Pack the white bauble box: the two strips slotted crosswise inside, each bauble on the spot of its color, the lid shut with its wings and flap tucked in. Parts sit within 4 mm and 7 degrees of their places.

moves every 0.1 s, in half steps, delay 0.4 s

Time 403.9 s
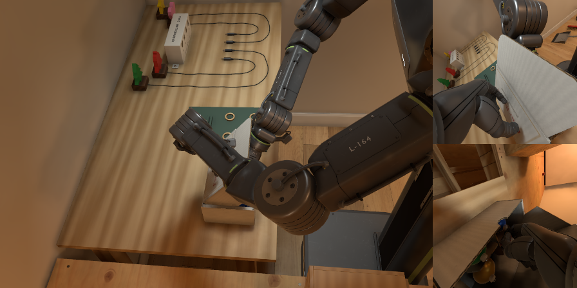C551 R489726406444578528478519404000t528566579i524592602m504534554r491532549l481531546e550657476 L480701395508596473489474404025t513487605i513435605m506463563r492467555l482467550e516633330

hold
R508498497
R506498497
R507498495e494496499
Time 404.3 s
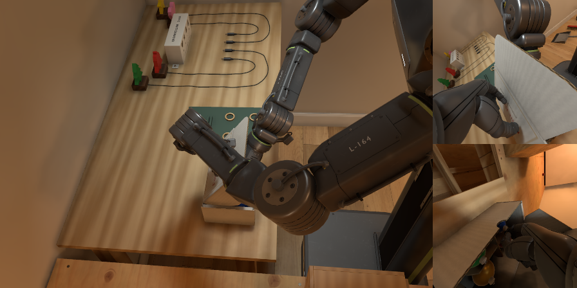C551 R490726405444578528478519404000t528566579i524592602m504534554r491532549l481531546e550657476 L480701395508596473489474404025t513487605i513435605m506463563r492467555l482467550e516633330

R507498495
R507498495
R506498497 Li500499501
hold
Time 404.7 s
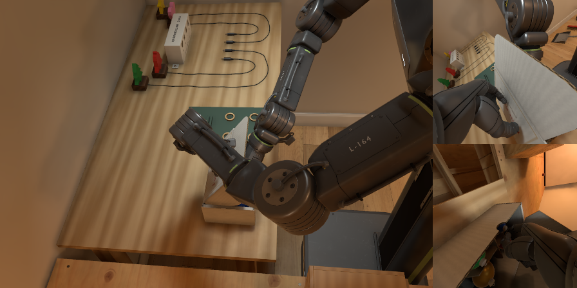C551 R491725404445578528478519404000t528566579i524592602m504534554r491532549l481531546e550658476 L480701395508596473489474404025t513487605i513435605m506463563r492467555l482467550e516633330

hold
hold
R500498502
R497498504 Li500500499
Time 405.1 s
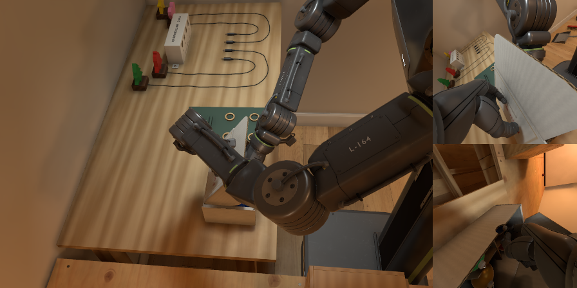C551 R492725403444578528479519404000t528566579i524592602m504534554r491532549l481531546e550657476 L480701395508596473489474404026t513487605i512434606m506463563r492467555l482467550e516633330

R496496501
R494496497500498498500
R495496493
R495498491501500496500
R495498489
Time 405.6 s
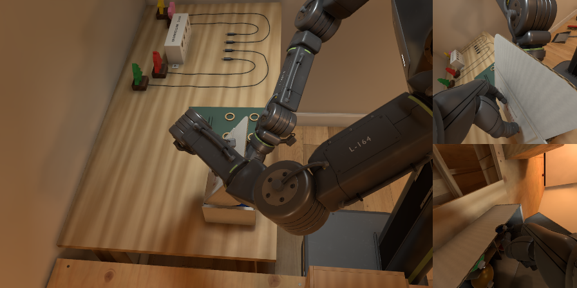C551 R491725404444578528479519404000t528566579i524592602m504534554r491532549l481531546e549657476 L480701395508596473489474404026t513487605i513434605m506463563r492467555l482467550e516633330

R500498488
R503500490
R507500495
hold
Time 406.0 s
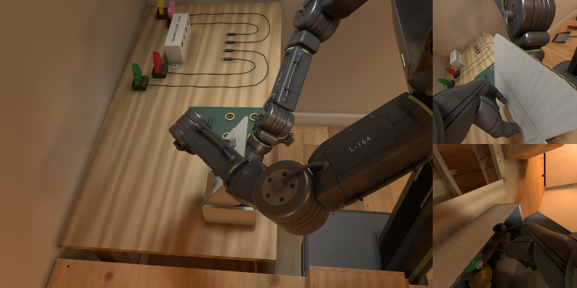C551 R490725403445579528479519404000t528566579i524592602m504534554r491532549l481531546e548657474 L480701395508596473489474404026t513487605i513434605m506463563r492467555l482467550e516633330

R508500501
hold
R508500501
R506498501
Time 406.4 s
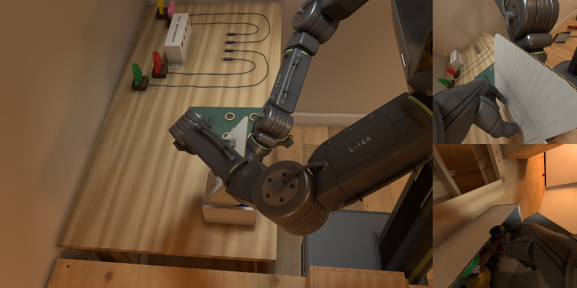C551 R490725401446579528479519404000t528566579i524592602m504534554r491532549l481531546e548657473 L480701395508596473489474404026t513487605i513434605m506463563r492467555l482467550e516633330

hold
hold
hold
R500498502498500500500
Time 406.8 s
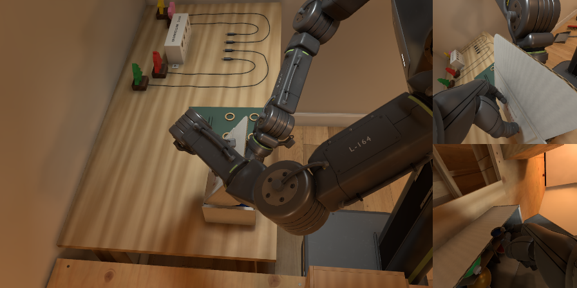C551 R491725401446579528479519404000t528566579i524592602m504534554r491532549l481531546e548657473 L480701395508596473489474404026t513487605i512434605m506463563r492467555l482467550e516633330

R498496502
R498490502
R500482502
R503478506 L502498500i500501501
R509476511 L500496500
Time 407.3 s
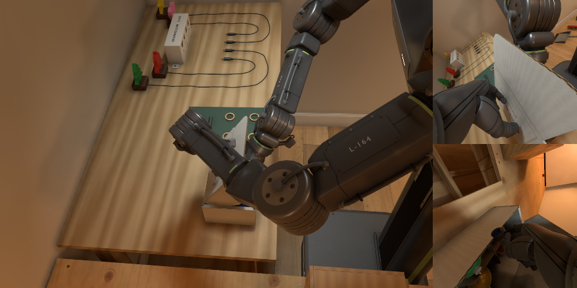C551 R491725401446580527479519404000t528566579i524592602m504534554r491532549l481531546e548657474 L480701395508596473489474404026t513487605i512434605m506463563r492467555l482467550e516633330

R511480512 L500496500498500502500
R511484512 L498494502
L498494502
L496494501i500499499
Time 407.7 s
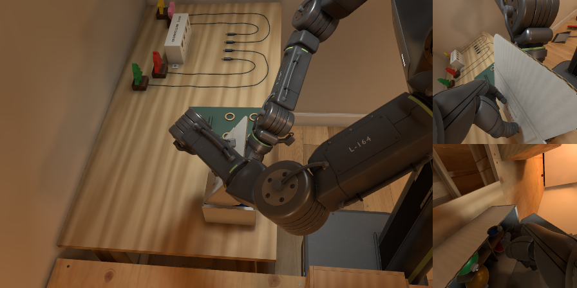C551 R491722402446580527479519404000t528566579i524592602m504534554r491532549l481531546e548656475 L480701395508596473489474404026t513487605i512434606m506463563r492467555l482467550e516633330

L496496501
R502498500 L496496501
hold
hold
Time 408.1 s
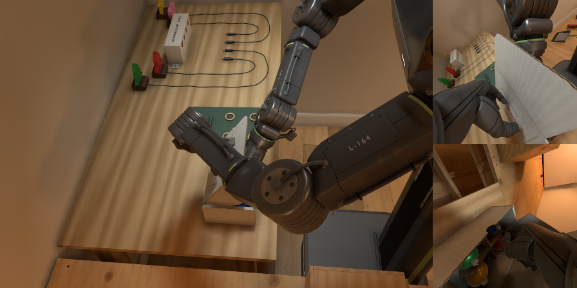C551 R492720403446580527479519404000t528566579i524592602m504534554r491532549l481531546e548656478 L479700395508596472489473404025t513487605i512435606m506463563r492467555l482467550e516632330

hold
hold
hold
R502500500496506499500
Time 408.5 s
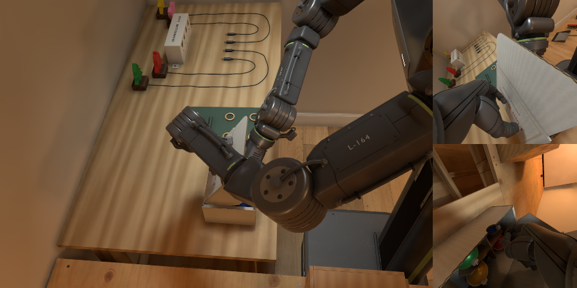C551 R492720403446580527479519404000t528566579i524592602m504534554r491532549l481531546e548656478 L479700396508596472489473404026t513487605i512434605m506463563r492467555l482467550e515632331

R502502498490512501500
R501502496484522502500
R501504496477530503500
R501504494473536504500
R503506494473540504500
R503506494471540504500
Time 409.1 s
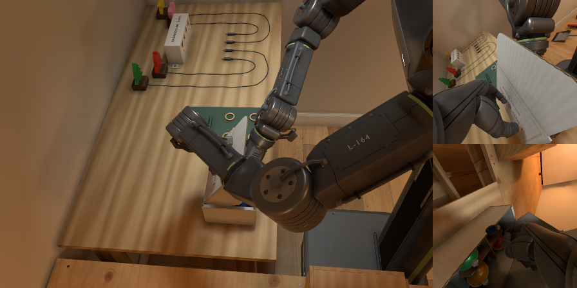C551 R492721403448581527474515405000t528566579i524592602m504534554r491532549l481531546e550657477 L478700396508596472489473404026t513487605i512434605m506463563r492467555l482467550e515632331

R503508492471540504500
R501508492471540502500
R501508492471540502500
R499508492471540502500e541522463
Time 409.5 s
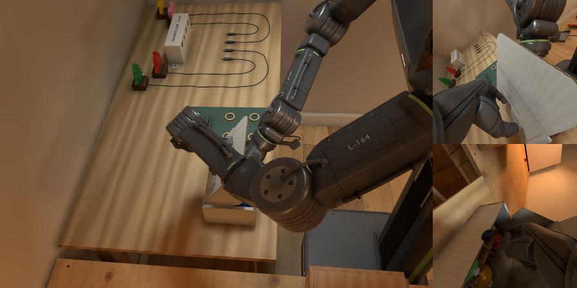C551 R492722402452584525452499412000t528566579i524592602m504534554r491532549l481531546e558663474 L479700396508596472489473404026t513487605i512434605m506463563r492467555l482467550e515632331

R499510492472540500500
R499510490470540498500
R497510490470540498500
R498510488470540496500
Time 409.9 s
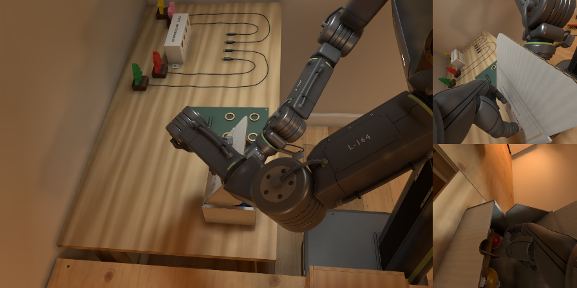C551 R492723400456587522436487424000t528566579i524592602m504534554r491532549l481531546e566667469 L479700396508596472489473404026t513487605i512434605m506463563r492467555l482467550e515632331

R496508485473540494500
R498508484473540490500
R496508481476540487500
R497506479478540485500
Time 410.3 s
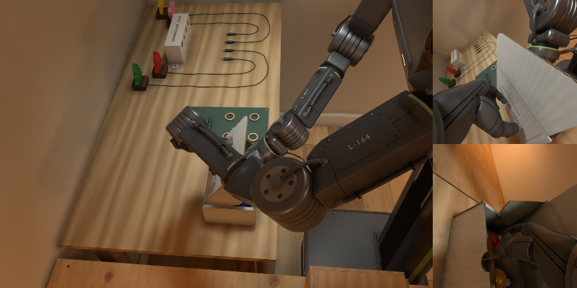C551 R491725398462591515419476446000t528566579i524592602m504534554r491532549l481531546e571670462 L479700396508596472489473404026t513487605i512434605m506463563r492467555l482467550e515632331

R497506477480540485500e489494450
R497506479482536485500e477492465
R494506483485530488500e467488477
R489508488489518492500e466488485
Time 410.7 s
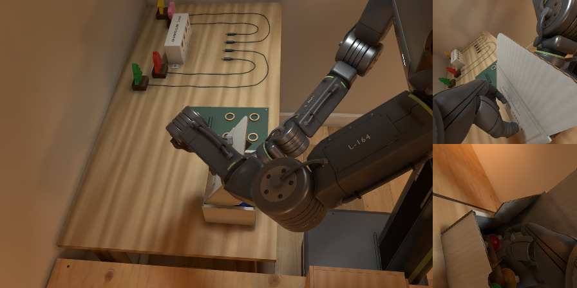C551 R491727395471595510409476466000t528566579i524592602m504534554r491532549l481531546e574671453 L479700395508596472489473404026t513487605i512434605m506463563r492467555l482467550e515632331

R482508496495510495500e465486491
R480510499e466488495
R482510502e466488497
R483508504e469490502
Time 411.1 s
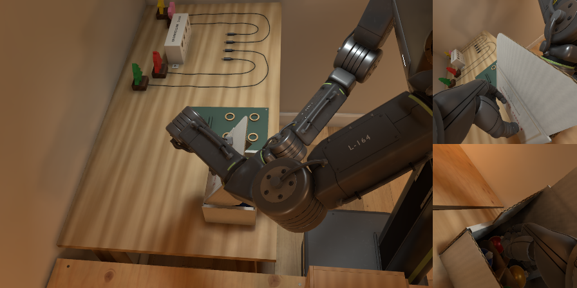C551 R490728392479598506403480485000t528566579i524592602m504534554r491532549l481531546e570670448 L478700395508596472489473404026t513487605i512434605m506463563r492467555l482467550e515632331

R489508507e475490505
R493504507
hold
hold
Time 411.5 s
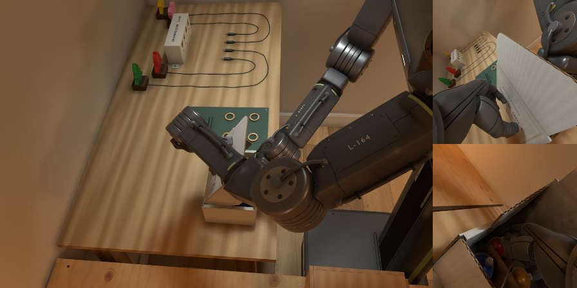C551 R487730392480598506403481486000t528566579i524592602m504534554r491532549l481531546e565668448 L479700395508596472489473404026t513487605i512434605m506463563r492467555l482467550e515632331

hold
R500502500
R500504500500500502500e488494500
R500506500e484494500
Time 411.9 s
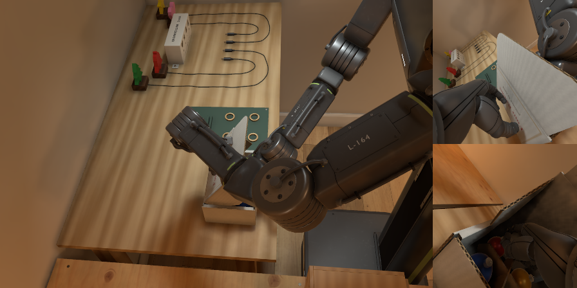C551 R486731393480598506403481486000t528566579i524592602m504534554r491532549l481531546e563667449 L479700395508596472489473404026t513487605i512434605m506463563r492467555l482467550e515632331

R500506500e482492502
R502504500e485494504
R504502503e487494506
R507500505e488496511
R509498505e490496511
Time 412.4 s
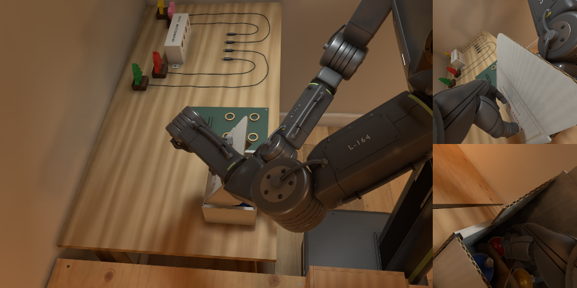C551 R485732392479598506403480486000t528566579i524592602m504534554r491532549l481531546e562666449 L479700395508596472489473404026t513487605i512434605m506463563r492467555l482467550e515632331

R509498505e492498511
R507496505
R507496505
R507496505
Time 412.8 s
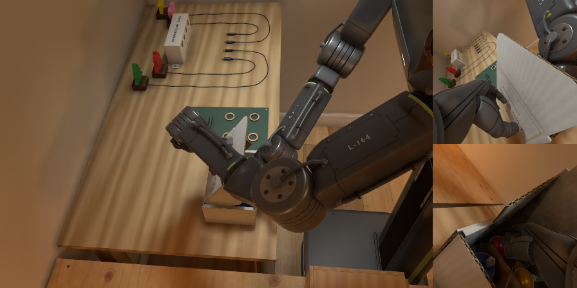C551 R486732393479598506403480486000t528566579i524592602m504534554r491532549l481531546e560666450 L479700395508596472489473404026t513487605i512434605m506463563r492467555l482467550e515632331

R507498505
R507498505
R507498505
R507496505
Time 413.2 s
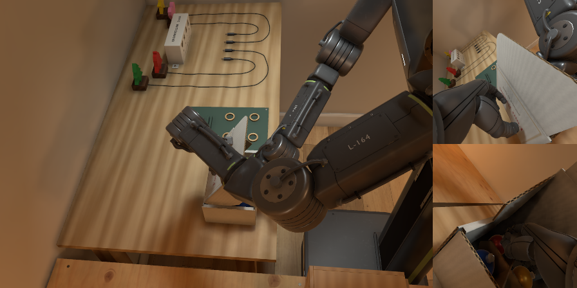C551 R487732393479598506403480486000t528566579i524592602m504534554r491532549l481531546e560666452 L479700395508596472489473404026t513487605i512434605m506463563r492467555l482467550e515632331

R507496505
R507496505
hold
hold
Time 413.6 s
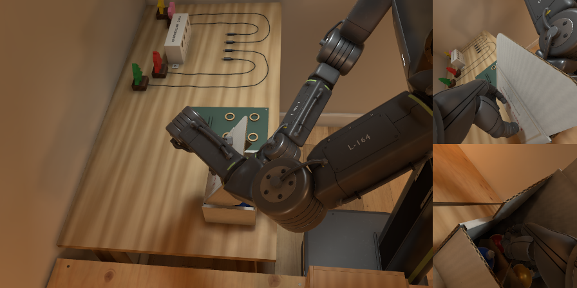C551 R488732394479598506403480486000t528566579i524592602m504534554r491532549l481531546e561666453 L479700395508596472489473404026t513487605i512434605m506463563r492467555l482467550e515632331

hold
hold
hold
hold
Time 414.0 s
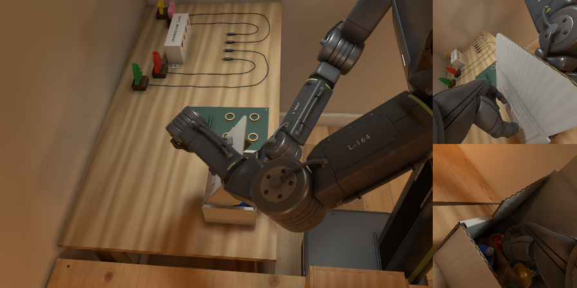C551 R488731394479598506403480486000t528566579i524592602m504534554r491532549l481531546e561666454 L479700395508596472489473404026t513487605i512434605m506463563r492467555l482467550e515632331

R502498500
R500496500
R500492498
R500488498
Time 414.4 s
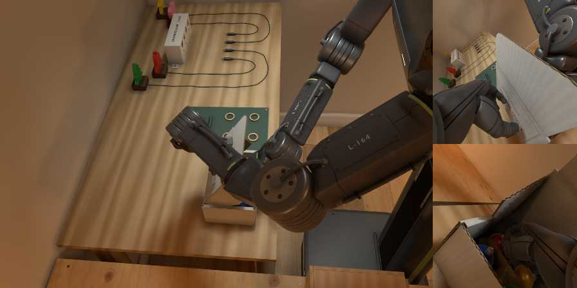C551 R488731394479598506403480486000t528566579i524592602m504534554r491532549l481531546e561666454 L479700395508596472489473404026t513487605i512434605m506463563r492467555l482467550e515632331

R504484499
R510480501
R517476508504502501500
R522472515506506499500
R523472525510508497500
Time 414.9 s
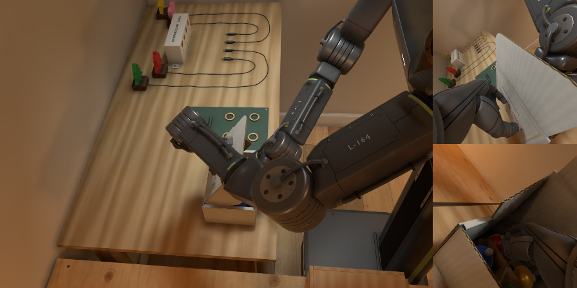C551 R488730394479598506403480486000t528566579i524592602m504534554r491532549l481531546e561666454 L479700395508596472489473404026t513487605i512434605m506463563r492467555l482467550e515632331

R520472533515512494500
R515476538517514494500
R513480536517512494500
R509486525
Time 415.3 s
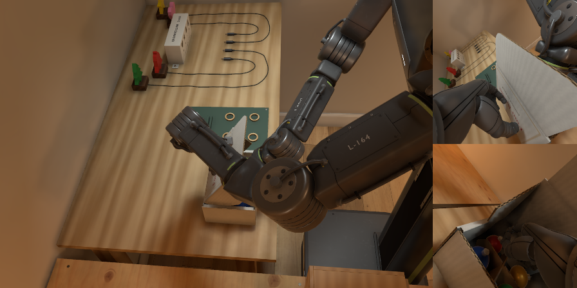C551 R490727395480598508403481487000t528566579i524592602m504534554r491532549l481531546e563667456 L479700395508596472489473404026t513487605i512434605m506463563r492467555l482467550e515632331

hold
hold
R504498503502502500500
hold
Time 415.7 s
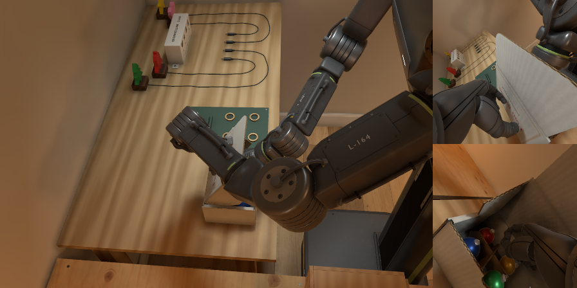C551 R493723401483597517402485492000t528566579i524592602m504534554r491532549l481531546e564668458 L479700395508596472489473404026t513487605i512434605m506463563r492467555l482467550e515632331

hold
hold
R513490496494494501500 L493494491504500501500
R525482493490488503500 L483488478506500501500
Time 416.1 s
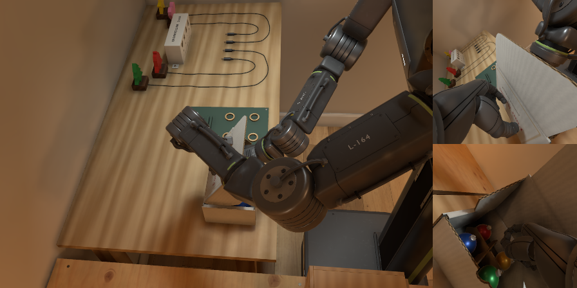C551 R493722402484597519401485493000t528566579i524592602m504534554r491532549l481531546e564668458 L479700396508596472489473404026t513487605i512434605m506463563r492467555l482467550e515632331

R543472492483482504500e519504551 L471482458510498501500
R555464493483478506500 L468478441510498501500
R563458509487476504500 L476476420510496501500
R567458525494478503500 L489478402510494503500
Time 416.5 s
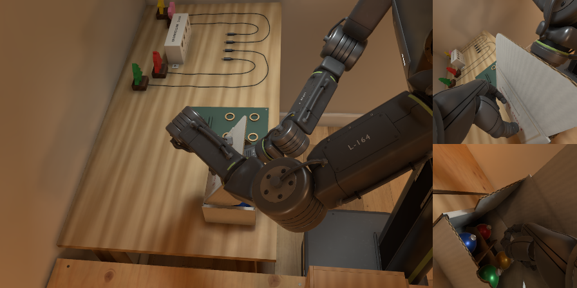C551 R494722402484597518401485492000t528566579i524592602m504534554r491532549l481531546e565668460 L478700395508596473489474404026t513487605i512434605m506463563r492467555l482467550e516632330

R567456541500480502500 L503480389509492505500
R566456549504482503500 L514482385509490507500e550480402
R568460562508478501500 L537486390511482510500e567476390
R569462574510476501500 L560488401510474513500
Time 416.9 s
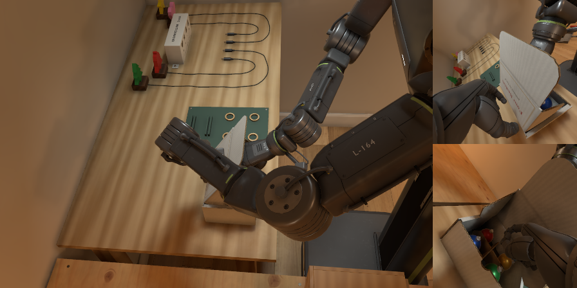C551 R502716401480598508403481482000t528566579i524592602m504534554r491532549l481531546e570668470 L473697385508597479490479403026t513487605i512434605m506463563r492467555l482467550e518630322

R563470587512472502500 L591496427512464518500
R558476593514470502500e523446612 L613498453511458522500
R552482596514470502500 L626504481511454524500
R546486593514470500500 L629506501511450522500
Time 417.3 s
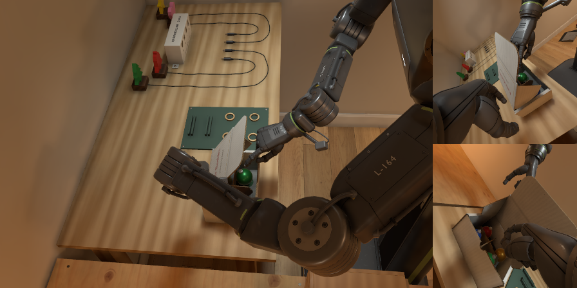C551 R513709410477597508407481469000t528566579i524592602m504534554r491532549l481531546e575666484 L477694366504599486500486401026t513487605i512434605m506463563r492467555l482467550e528627304

R539492588514472500500 L621512529513450520500
R531496581514474500500 L608514555515448520500
R523500572512478502500 L590520583516448518500
R517504565512480502500 L571522600514446518500
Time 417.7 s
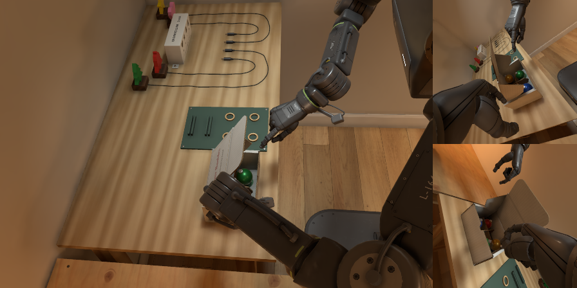C551 R522705425475596511414483453000t528566579i524592602m504534554r491532549l481531546e580657502 L494695359494599490526492404026t513487605i512434605m506463563r492467555l482467550e545622288

R514506558510482501500 L558526611514444516500
R511506552510484501500 L548530611514442516500
R509504540508488501500 L525540600514444516500
R508504527506492501500 L501554583514446516500
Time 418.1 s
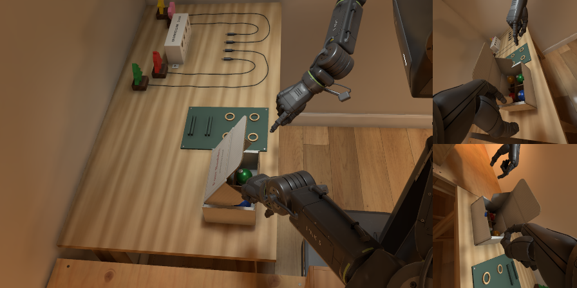C551 R526705436473595514420486442000t528566579i524592602m504534554r491532549l481531546e583647513 L509698368487599494549501413026t513487605i512434605m506463563r492467555l482467550e554630288

R506502515 L484558560512456514500
R503500506502498500500 L477552539511466510500
L481536522
hold
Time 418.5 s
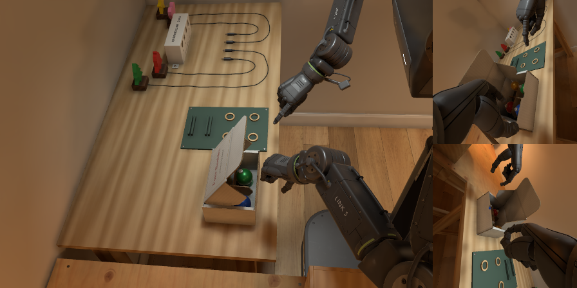C551 R527706444471594516425488434000t528566579i524592602m504534554r491532549l481531546e585642518 L515703385481598497572512432026t513487605i512434605m506463563r492467555l482467550e562651301

hold
hold
L502500498
hold
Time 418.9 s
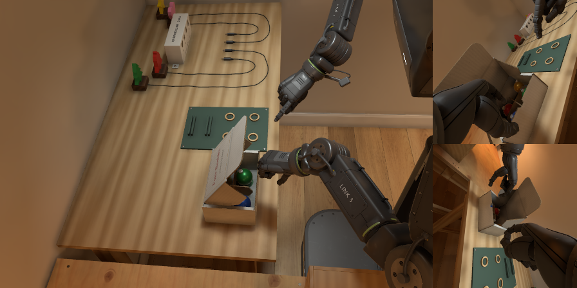C551 R528706445471594517426489433000t528566579i524592602m504534554r491532549l481531546e585641519 L512711392477597498583519447026t513487605i512434605m506463563r492467555l482467550e566659310

R502500500
hold
Lt513494500i500491500m499500504r500500501
Lt534478495i502476497m498491526r500500513l500501503
Lt544459482i505457486m497455542r497478540l497494525
Lt533445467i508459481m498417524r493435540l489466537
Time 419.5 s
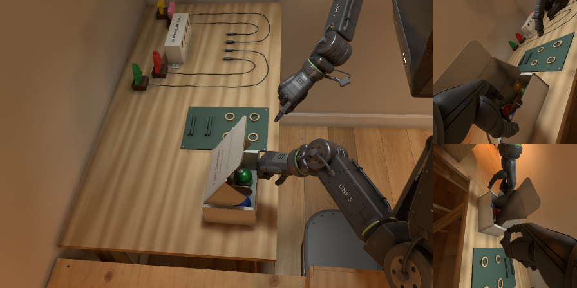C551 R528706445471594517426489433000t528566579i524592602m504534554r491532549l481531546e585641519 L511711392476597498583519447026t513487605i512434605m506463563r492467555l482467550e566659310

Lt502443461i508472482m500417497r494417516l482435521
Lt489461472i506486488r497434491l483439501
Lt490484488i503496496m501489493l494464490
Lt495498500i501503503m500506505l500488492
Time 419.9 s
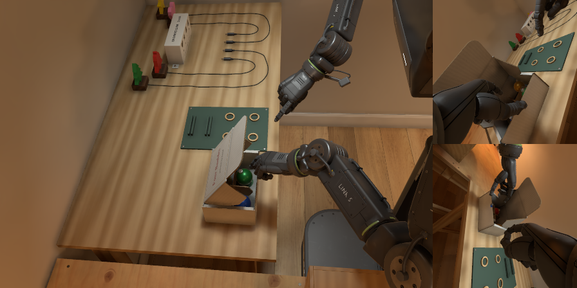C551 R528706445470594517426489433000t528566579i524592602m504534554r491532549l481531546e585641519 L511711392476597498583519447030t559452590i517394595m502424606r489448595l481462574e566659310

Lt496507509i501512510m500543518r501518511l502502502
Lt490512513i502516513m501580497r504564510l507535511
Lt482516513i502519512m501579463r506584478l514564493
Lt482513508m500550451r504563454l514559469
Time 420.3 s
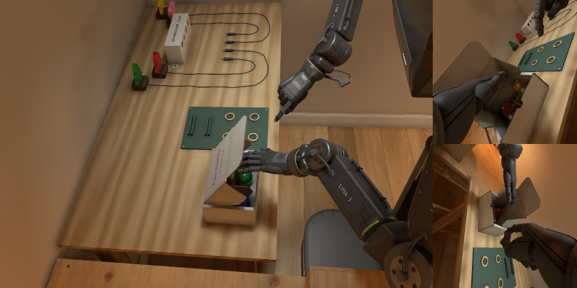C551 R528706445470594517426489433000t528566579i524592602m504534554r491532549l481531546e585641519 L511711392476597498583519447022t550415564i522383585m504378592r486383586l465402577e566659310

Lt487506502i500509504r502525452l513532461
Lt495503501i500505502m500501488l506506475
Lt499503501m500500494
L500500502500498502500t500503501m500499496r500500498
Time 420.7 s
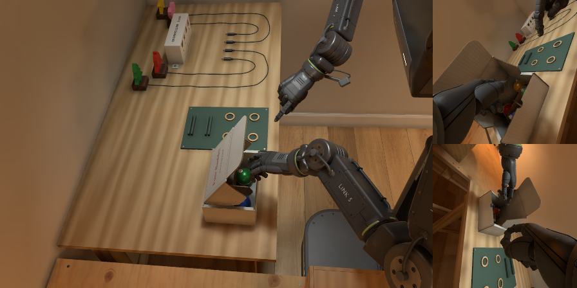C551 R528706445470594517426489433000t528566579i524592602m504534554r491532549l481531546e585641519 L511711392476597498583519447000t531431579i524404600m504466563r491469564l480467564e566659310

L489510509502494502500l500500498
L477520519502490500500t499501500e490518531
L466532530504486501500e485526548
L459538537506484499500l500500499
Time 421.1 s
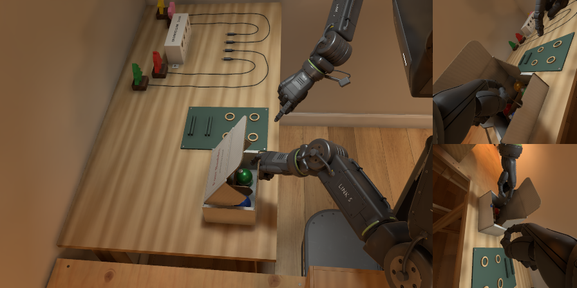C551 R528706445470594517426489433000t528566579i524592602m504534554r491532549l481531546e585641519 L511711392476597498583519447000t528434579i524408601m504467555r491468549l482469549e566659310

L456540539506484501500
L457538535504488501500l500499499
L461536531
L464534527
